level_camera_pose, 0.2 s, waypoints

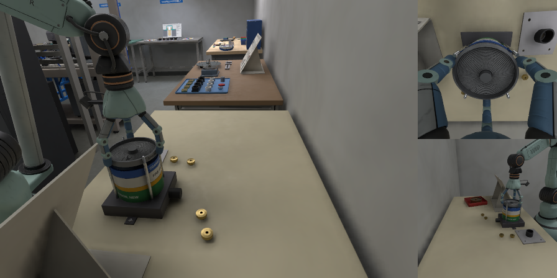R -196 276 491, -1 100 0, 61 1 79, 114, tips 0 -68 148, 55 31 147, -56 30 147. Base. Camera 431, -2 47 88, 100 5 0
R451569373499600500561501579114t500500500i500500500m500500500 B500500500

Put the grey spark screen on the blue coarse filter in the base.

R451569373499600500561500579099t500511501i483491501m518490500
